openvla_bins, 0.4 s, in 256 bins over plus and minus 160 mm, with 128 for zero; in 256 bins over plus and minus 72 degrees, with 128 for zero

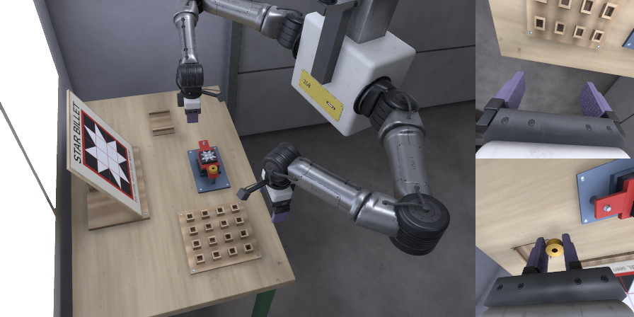R -160 -149 1356, -7 66 75, 17 75 -64, 27. L 96 122 1075, -7 66 75, -28 -73 62, 94. Camera 1034, 7 -66 -75

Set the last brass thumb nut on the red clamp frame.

148 157 104 133 78 71 57 128 128 128 128 128 128 255
